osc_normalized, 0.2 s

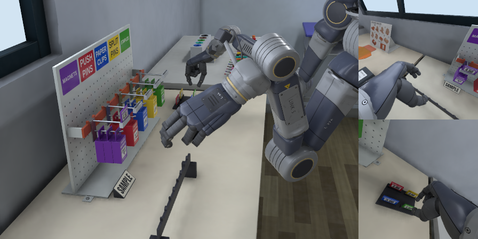R 577 -407 876, 9 -2 -100, 98 -17 10, 9, tips 15 29 125, 16 64 126, 6 44 75, -10 40 66, -21 39 60. L 452 369 1033, 45 -35 -82, -62 -79 0, 59, tips 15 -10 124, 24 -84 125, 6 -84 126, -10 -40 66, -22 -39 59. Base. Camera 283 1089 1388, 22 -89 -40, -97 -22 -3

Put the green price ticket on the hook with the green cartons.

[-0.003, -0.001, -0.095, 0.000, 0.000, 0.000, 0.84, 0.000, 0.015, 0.000, 0.000, -0.020, 0.000, 0.000, 0.000, 0.000, 0.000, 0.000, 0.000, 0.000, 0.000, 0.000, 0.000, 0.000, 0.000, 0.000, 0.000, 0.000, -0.22, 0.000, 0.000, 0.000, 0.000, 0.000, 0.000, 0.000, 0.000, 0.000, 0.000, 0.000, 0.000, 0.000, 0.000, 0.000, 0.000, 0.000, 0.000]
